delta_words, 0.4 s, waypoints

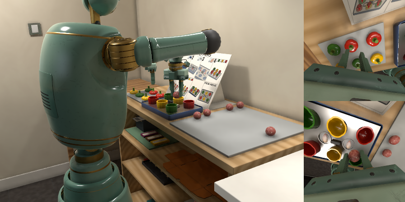R 101 344 1314, 0 100 -1, 85 -1 -53, 35. L -13 354 1674, -1 100 0, -7 0 -100, 31. Base. Camera 1244, -2 27 96, 100 6 0

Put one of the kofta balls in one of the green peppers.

R left 18 down 2 away 108 tipaway 1 close 2 L right 0 B500500500
